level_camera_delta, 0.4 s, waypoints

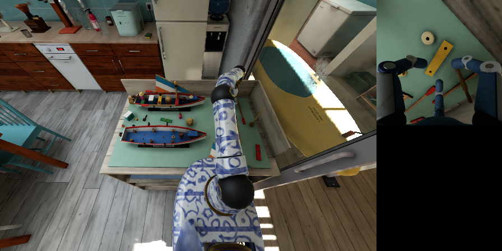R 288 691 657, -1 100 1, 99 1 14, 52, tips 0 -34 135, 29 17 135, -30 17 135. Base. Head 0 57. Camera 1594, 0 84 55, 100 0 0

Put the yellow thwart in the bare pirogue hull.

R501505500501500500499t500501499i500500500m500500500
